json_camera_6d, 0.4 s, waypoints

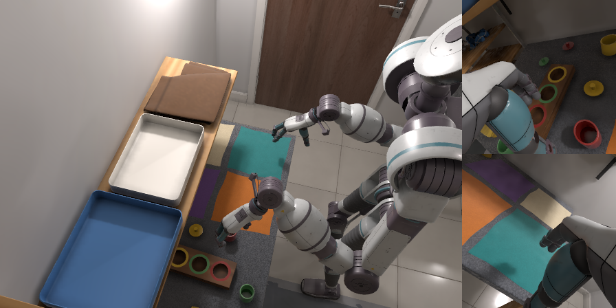R 267 -59 1782, -4 58 82, -98 -17 8, 119, tips 21 -14 152, 30 130 154, 6 130 155. L 10 285 1461, -4 58 82, 85 -41 33, 84, tips 21 -6 153, 30 -111 155, 6 -111 154. Base. Camera 1522, 4 -58 -82
{"right": {"position": [0.267, -0.059, 1.782], "rotation": [-0.186, 0.798, -0.573, -0.982, -0.173, 0.077], "gripper": 0.119, "thumb": [0.021, -0.014, 0.152], "index": [0.030, 0.130, 0.154], "middle": [0.006, 0.130, 0.155]}, "left": {"position": [0.010, 0.285, 1.461], "rotation": [-0.525, -0.707, 0.473, 0.850, -0.409, 0.332], "gripper": 0.084, "thumb": [0.021, -0.006, 0.153], "index": [0.030, -0.111, 0.155], "middle": [0.006, -0.111, 0.154]}, "base": [0.000, 0.000, 0.000]}

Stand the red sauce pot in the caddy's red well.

{"right": {"position": [0.267, -0.060, 1.782], "rotation": [-0.186, 0.798, -0.573, -0.982, -0.174, 0.076], "gripper": 0.119, "thumb": [0.021, -0.014, 0.152], "index": [0.030, 0.130, 0.154], "middle": [0.006, 0.130, 0.155]}, "left": {"position": [0.011, 0.285, 1.461], "rotation": [-0.525, -0.708, 0.472, 0.850, -0.408, 0.333], "gripper": 0.085, "thumb": [0.022, -0.006, 0.153], "index": [0.030, -0.111, 0.155], "middle": [0.006, -0.111, 0.154]}, "base": [0.009, 0.020, -0.040]}
